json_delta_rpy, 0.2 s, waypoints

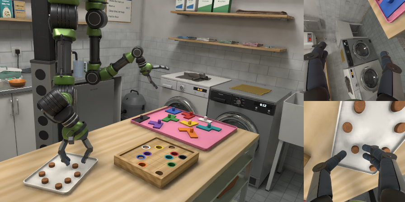R 312 -630 38, 0 0 -100, -94 -33 0, 38, tips 0 -28 146, 12 27 147, -12 28 146. L 519 271 194, 88 16 -44, -44 -8 -90, 126, tips 0 75 145, 12 -74 147, -12 -74 147. Base. Camera 685 -1443 548, -12 95 -29, 99 15 7

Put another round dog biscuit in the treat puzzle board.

{"right": {"position": {"x": 0.3, "y": 0.0, "z": -17.0}, "rotation": {"roll": 0.4, "pitch": -0.3, "yaw": 0.0}, "grip": 0.12, "thumb": {"thumb_x": 0.0, "thumb_y": 12.0, "thumb_z": 0.0}, "index": {"index_x": 0.0, "index_y": -13.0, "index_z": 0.0}, "middle": {"middle_x": 0.0, "middle_y": -12.0, "middle_z": 0.0}}, "left": {"position": {"x": -0.1, "y": 0.0, "z": 0.0}}}
